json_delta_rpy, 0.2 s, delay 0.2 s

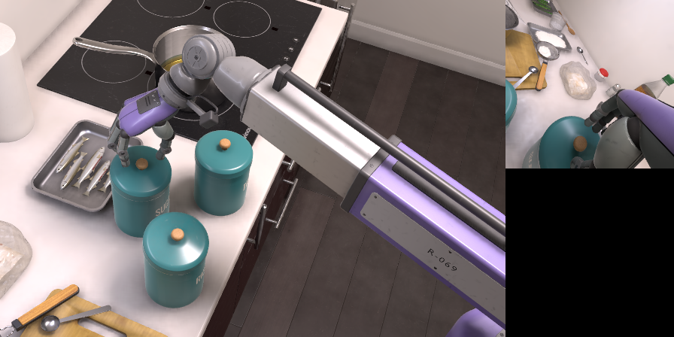R 464 -589 188, 0 0 -100, 98 -18 0, 45, tips 15 17 122, 21 78 123, 4 77 123, -12 79 120, -27 80 107. Camera 677 123 1059, -34 -55 -77, -90 42 10

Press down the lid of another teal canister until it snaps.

{"arm": {"position": {"x": 0.9, "y": -3.5, "z": -6.4}}}
